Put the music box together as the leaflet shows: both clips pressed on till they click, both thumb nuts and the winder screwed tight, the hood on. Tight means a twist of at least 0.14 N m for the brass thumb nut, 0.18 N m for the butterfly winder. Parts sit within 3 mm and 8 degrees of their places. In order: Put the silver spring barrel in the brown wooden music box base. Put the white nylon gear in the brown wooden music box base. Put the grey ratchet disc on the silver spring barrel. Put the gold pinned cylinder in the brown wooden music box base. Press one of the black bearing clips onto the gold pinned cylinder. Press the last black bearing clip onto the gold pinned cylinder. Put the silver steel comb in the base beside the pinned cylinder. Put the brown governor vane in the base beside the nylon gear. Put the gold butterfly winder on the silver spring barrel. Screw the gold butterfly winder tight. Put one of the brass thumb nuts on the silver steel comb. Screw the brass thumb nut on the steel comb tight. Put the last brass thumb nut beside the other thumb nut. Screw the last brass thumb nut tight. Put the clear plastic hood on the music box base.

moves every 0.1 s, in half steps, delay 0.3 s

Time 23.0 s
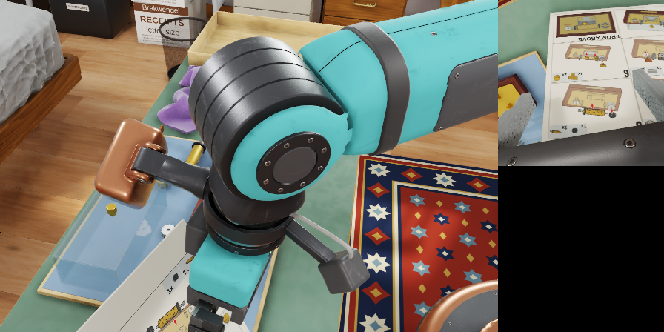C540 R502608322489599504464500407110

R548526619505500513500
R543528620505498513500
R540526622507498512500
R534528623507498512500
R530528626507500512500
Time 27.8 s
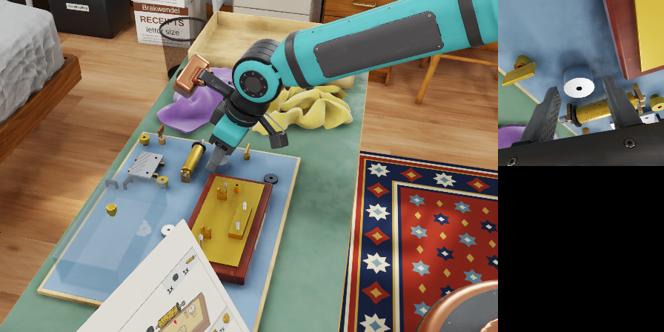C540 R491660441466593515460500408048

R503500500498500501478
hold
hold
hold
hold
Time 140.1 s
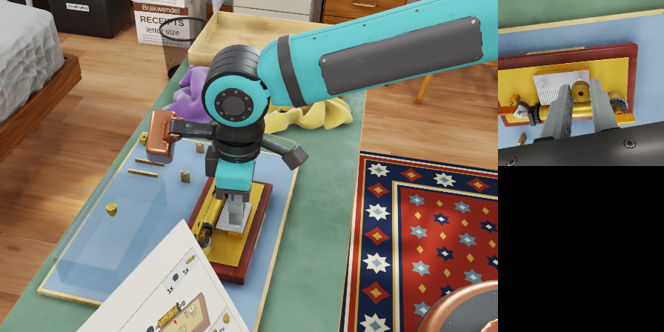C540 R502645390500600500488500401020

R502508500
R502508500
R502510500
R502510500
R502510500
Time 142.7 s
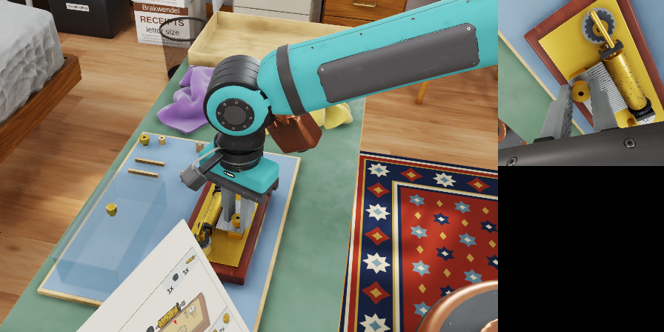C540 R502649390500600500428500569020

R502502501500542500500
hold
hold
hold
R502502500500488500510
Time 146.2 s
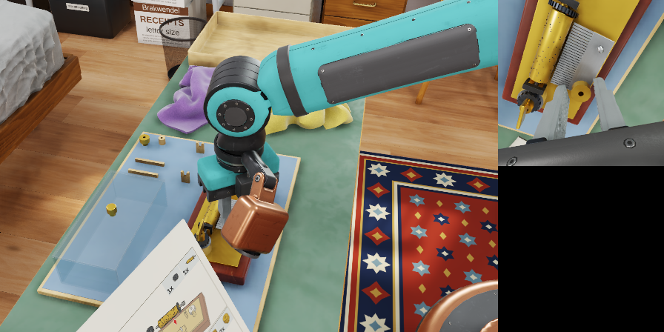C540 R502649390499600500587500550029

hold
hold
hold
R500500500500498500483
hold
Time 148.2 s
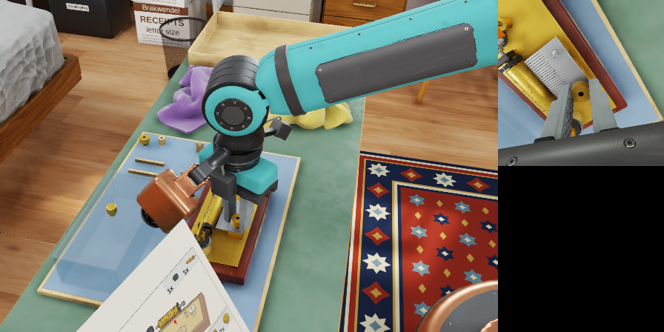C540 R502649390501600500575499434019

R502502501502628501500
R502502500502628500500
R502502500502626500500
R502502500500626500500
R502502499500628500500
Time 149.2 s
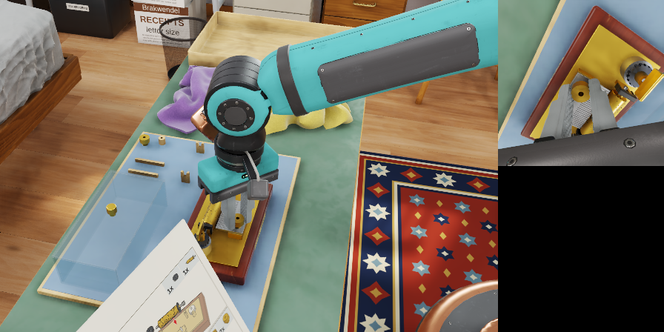C540 R502649390499600500409499458019

R502502500500628500500
R502502499500628500500
R502502499500628500500
R501502502500628500500
R502502501500620500500
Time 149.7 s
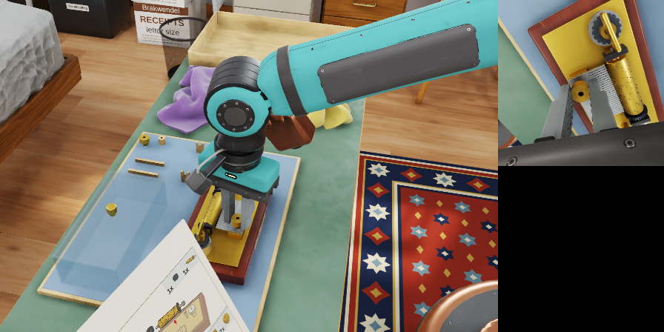C540 R502649390500600500415499553019

R502502501500582500500
R502502501500540500500
hold
R502502500500502500500
hold
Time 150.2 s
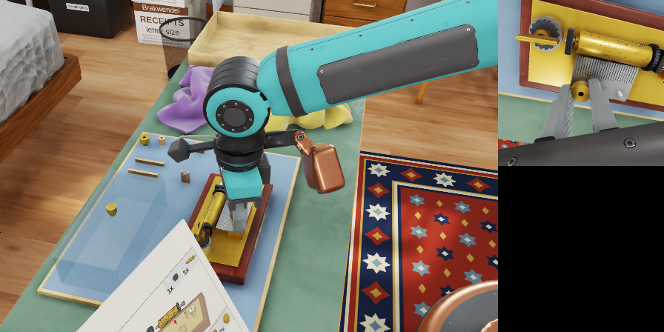C540 R502650390500600501483499599019

hold
R502502500500488500510
R502502500500472500500
R502502500500434500500
R502500500500400500500
R502500501500376500500
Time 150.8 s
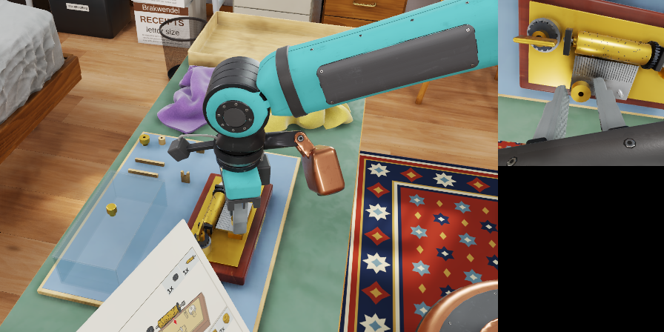C540 R502650390500600500482500598029

R502500501500368500500
R501500498500366500500
R502500499500366500500
R502500499500368500500
R502502501501368502500
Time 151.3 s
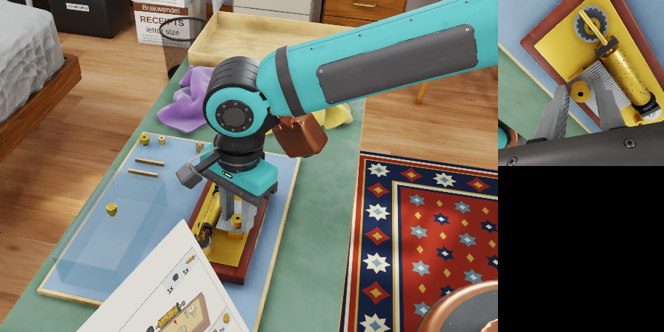C540 R502650390500600500416500554029

R502502502500368502500
R502500500500368502500
R502500501500368500500
R503500499500368500500
R503500500500366500500
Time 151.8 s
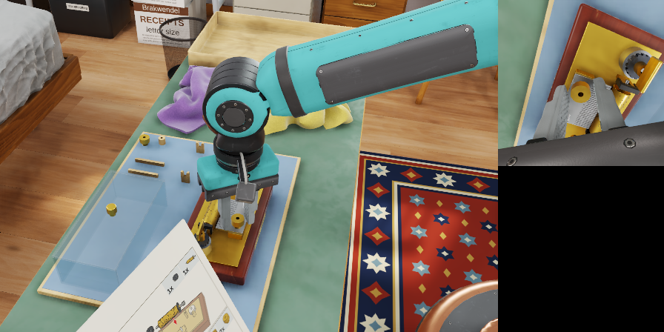C540 R502650390500600500415500447029

R503500501498366501500
R503500501498366501500
R502502502498368500500
R502502500500368500500
R502502500500368500500
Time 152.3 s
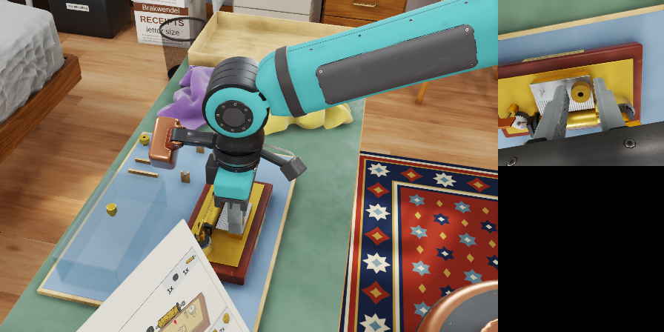C540 R502650390500600500492500400029

R500500500500368500500
R502500501498368499500
R501500502497368500500
R503500501497366499500
R502500499500366500500
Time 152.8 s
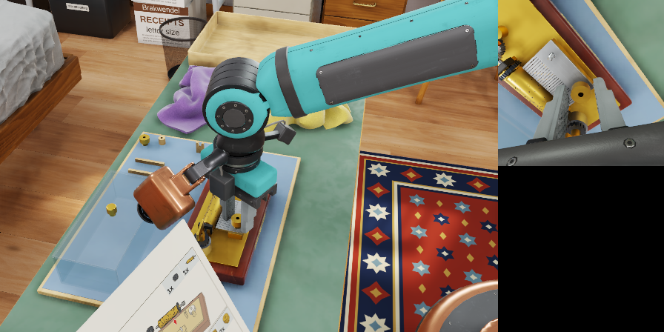C540 R502650390500600501581500442029

R502500500500368500500
R502502500500368500500
R502502501500372500500
R502502501500390500500
R502500501500414500500
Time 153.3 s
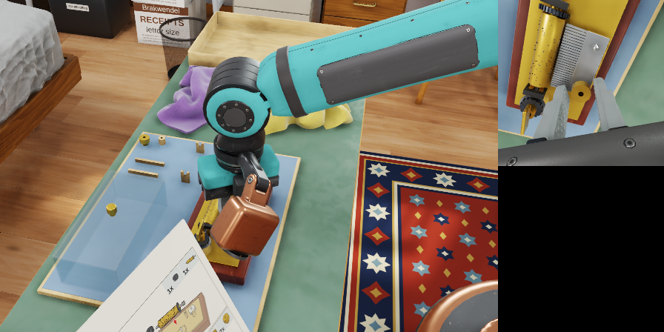C540 R502650390500600500592500540029

R503500500502450499500
R502500499
hold
R500500500500500500500
hold
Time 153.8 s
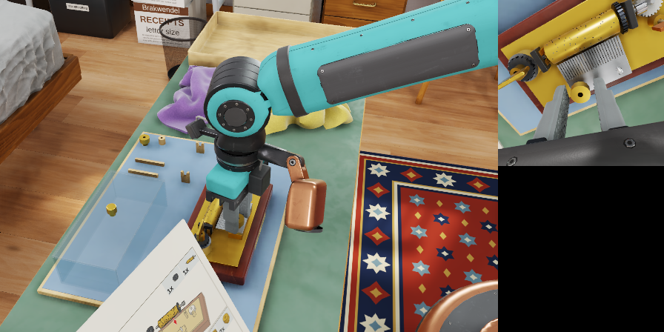C540 R502650390500600500545500589029

hold
R503502501500498500483
hold
R503502501500512500500
R503502501500534500500
R503502501500570500500
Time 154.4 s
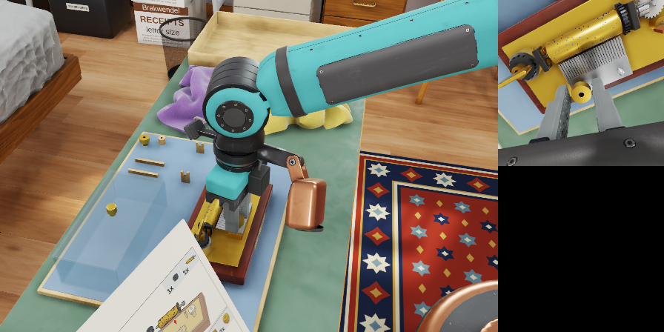C540 R502650390500600501544500590019

R503502501500600500490
R503502500500620500500
R503502500500626500500
R503502499500628500500
R502502501500628500500
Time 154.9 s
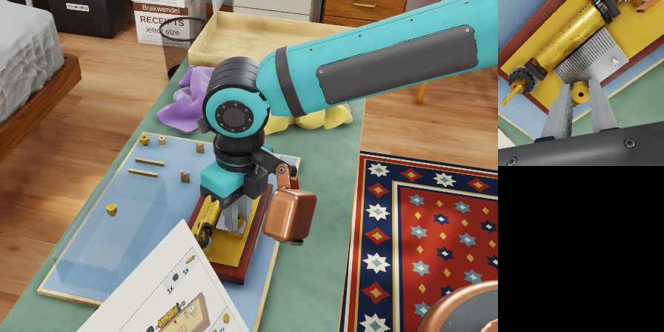C540 R502650390500600500579499562019

R502502500500628500500
R502502500500628500500
R502502500500628502500
R502502499501628502500
R502502499501628502500
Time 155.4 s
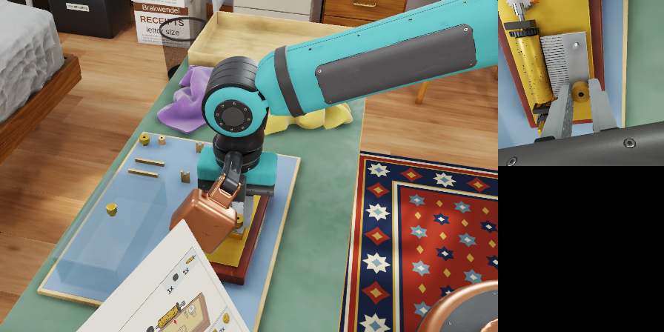C540 R502650390501600500595499468019

R501502501501628501500
R502502501502626501500
R502502501500626500500
R502502500500628500500
R502502500502628500500
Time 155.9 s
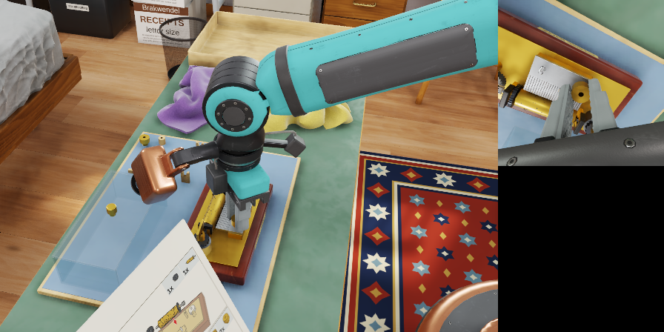C540 R502650390500600499534499406018

R500502500502628500500
R500502500500628500500
R501502502500628500500
R501502501500628500500
R502502501500628500500
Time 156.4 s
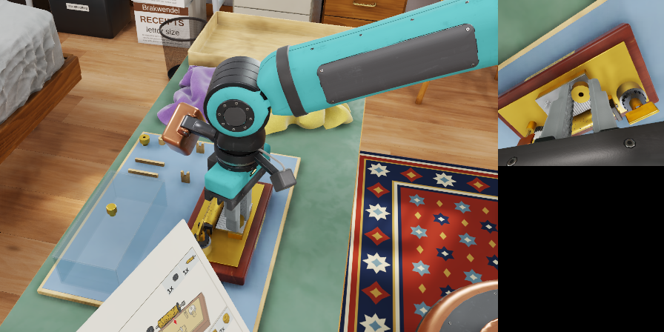C540 R502650390500600499440499420018

R502502501500628500500
R502502500500628500500
R502502500500628500500
R502502501500626500500
R503502501500626500500
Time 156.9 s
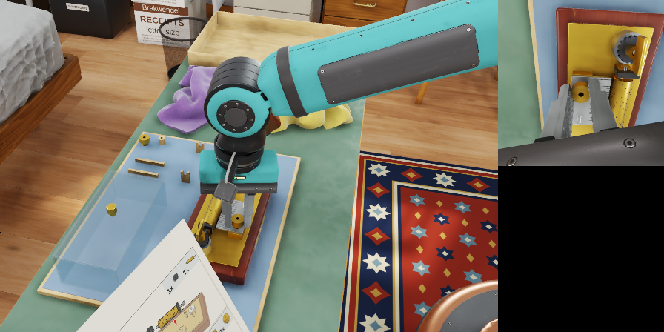C540 R502650390499600500401499516018

R501502502500628500500
R502502501500622500500
R502502501500584500500
hold
R502502500500510500500
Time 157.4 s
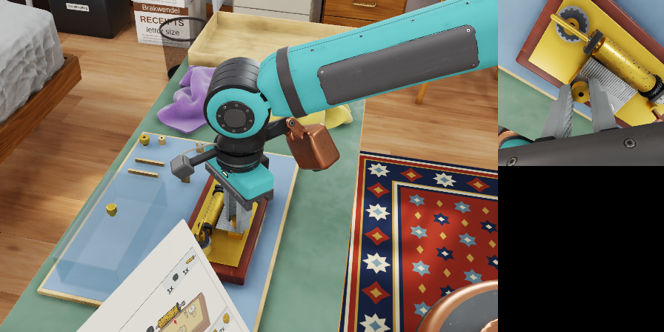C540 R502650390500600501450499587018

hold
hold
R502502500500488500510
R502502500498472500500
R502502500498438500500
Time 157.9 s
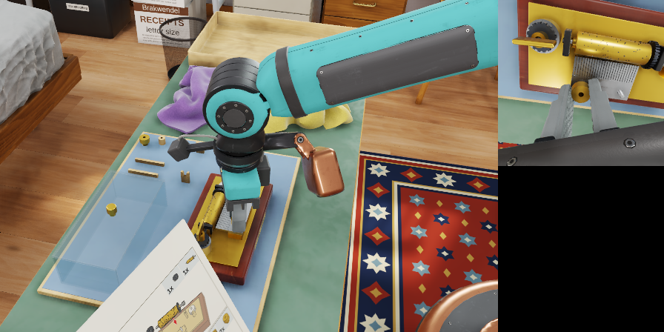C540 R502650390500600501485499599018

R502500500500406500500
R502500501500384500500
R502500501500376500500
R502502501500374500500
R503502500500374503500
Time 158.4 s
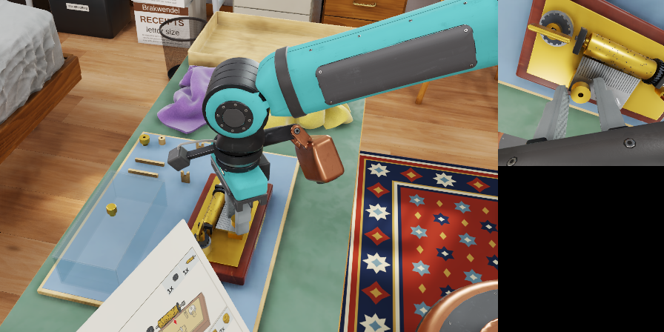C540 R502650390500600500455500589028

R502500499501376502500
R502500499501376502500
R502500500500376500500
R502500500500374500500
R502500501500376500500
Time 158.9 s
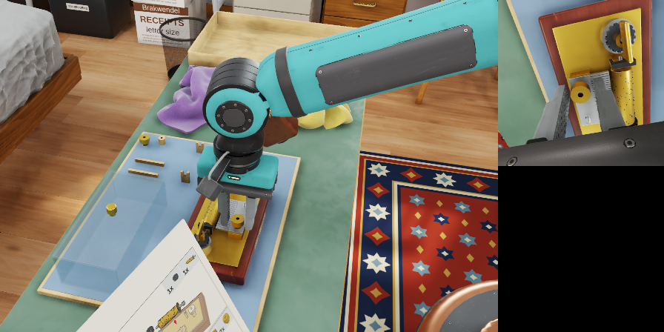C540 R502650390500600500401500513028

R502500501499376502500
R503502500499376502500
R503500500499374501500
R503500501500374500500
R503500501500376500500
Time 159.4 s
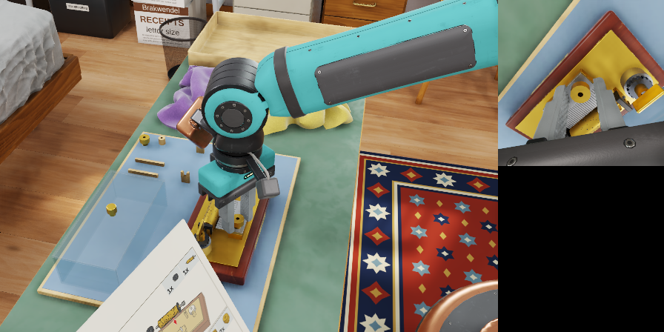C540 R502650390501600500433500426028

R502502500500376500500
R502500500498376502500
R502500500498376501500
R502500501498376499500
R502502501500376500500
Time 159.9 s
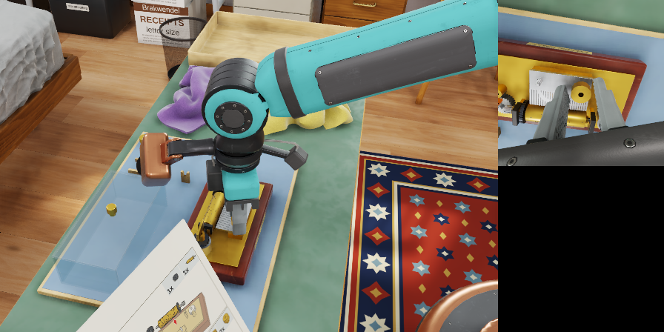C540 R502650390501600500523500403028

R501502501500376500500
R503500501500376500500
R503500501500374500500
R502500500500374498500
R502502500500376498500
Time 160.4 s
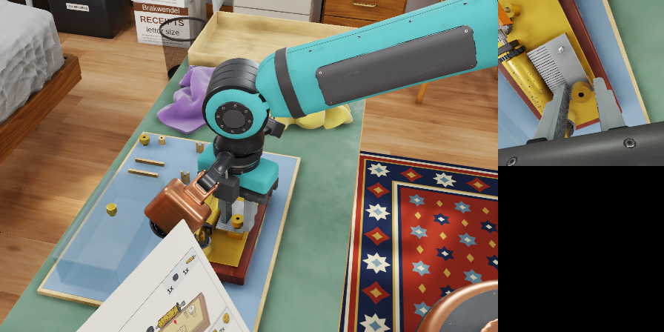C540 R502650390500600500593500464028

R502502500500376498500
R502502501500378500500
R502500501498394499500
R500500500499418499500
R500500500500452500500
